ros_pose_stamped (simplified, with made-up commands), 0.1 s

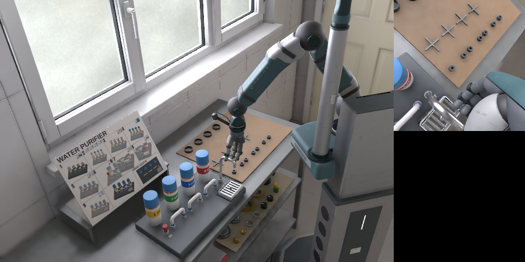R 133 455 191, -39 46 -80, 52 -61 -60, 40, tips 15 19 124, 22 74 125, 5 75 125. Base. Camera -1021 770 1166, 81 -13 -57, -20 -98 -6
pose: {position: {x: 0.1329, y: 0.4545, z: 0.1907}, orientation: {x: -0.890, y: -0.328, z: 0.110, w: 0.297}}
gripper: {position: 0.0403}
thumb: {thumb_x: 0.0152, thumb_y: 0.0191, thumb_z: 0.1245}
index: {index_x: 0.0216, index_y: 0.0739, index_z: 0.1249}
middle: {middle_x: 0.0045, middle_y: 0.0748, middle_z: 0.1250}
base: {forward: 0.0000, left: 0.0000, turn_left: 0.000}

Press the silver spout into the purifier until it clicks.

pose: {position: {x: 0.1351, y: 0.4642, z: 0.1776}, orientation: {x: -0.889, y: -0.332, z: 0.112, w: 0.296}}
gripper: {position: 0.0406}
thumb: {thumb_x: 0.0153, thumb_y: 0.0192, thumb_z: 0.1245}
index: {index_x: 0.0216, index_y: 0.0740, index_z: 0.1249}
middle: {middle_x: 0.0046, middle_y: 0.0751, middle_z: 0.1253}
